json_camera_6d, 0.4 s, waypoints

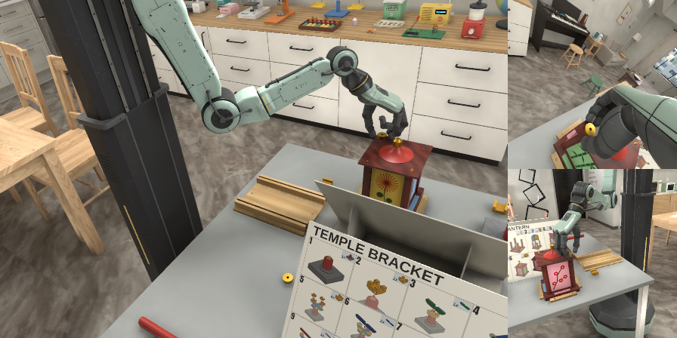R 377 -110 1122, 11 80 59, 99 -1 -17, 30, tips 19 32 148, 31 81 150, 8 81 150, -13 49 79. Base. Camera 824, -11 -79 -60
{"arm": {"position": [0.377, -0.110, 1.122], "rotation": [0.131, -0.598, 0.791, 0.986, -0.008, -0.169], "gripper": 0.030, "thumb": [0.019, 0.032, 0.148], "index": [0.031, 0.081, 0.150], "middle": [0.008, 0.081, 0.150], "ring": [-0.013, 0.049, 0.079]}, "base": [0.000, 0.000, 0.000]}

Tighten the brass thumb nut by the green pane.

{"arm": {"position": [0.377, -0.109, 1.121], "rotation": [-0.357, -0.528, 0.770, 0.928, -0.294, 0.229], "gripper": 0.030, "thumb": [0.019, 0.032, 0.148], "index": [0.031, 0.081, 0.150], "middle": [0.008, 0.080, 0.150], "ring": [-0.013, 0.049, 0.079]}, "base": [0.000, 0.000, 0.000]}
